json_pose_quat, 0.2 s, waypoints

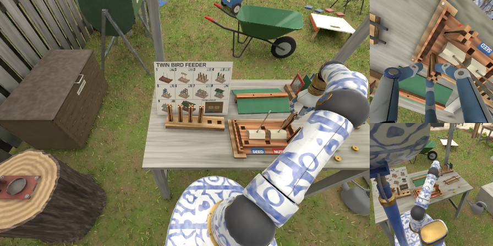R 531 -394 955, -1 -1 -100, -3 100 -1, 27, tips 0 -28 147, 17 7 147, -17 6 147. Base. Head 0 54. Camera 13 151 1593, 59 0 -81, 0 -100 0
{"arm": {"position": [0.531, -0.394, 0.955], "rotation": [0.003, 0.016, -1.000, 0.007], "gripper": 0.027, "thumb": [0.000, -0.028, 0.147], "index": [0.017, 0.007, 0.147], "middle": [-0.017, 0.006, 0.147]}, "base": [0.000, 0.000, 0.000], "head": [0.000, 0.943]}

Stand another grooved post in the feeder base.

{"arm": {"position": [0.531, -0.394, 0.954], "gripper": 0.030, "thumb": [0.000, -0.030, 0.147], "index": [0.018, 0.008, 0.147], "middle": [-0.019, 0.007, 0.147]}, "head": [0.002, 0.943]}
